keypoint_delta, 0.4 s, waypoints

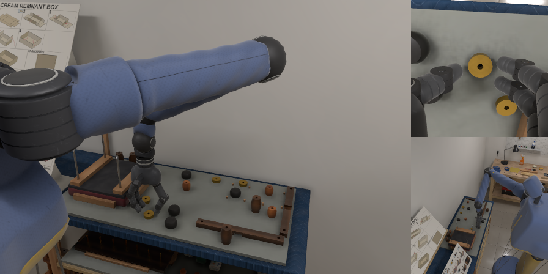R -199 744 1017, 0 100 0, -95 0 32, 44, tips 0 -34 177, 15 32 178, -15 32 178. Base. Camera 801, 0 41 91, 100 -1 0

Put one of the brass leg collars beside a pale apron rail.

R500520499504500499496500501t500500499i500500500m500500500 B500500500
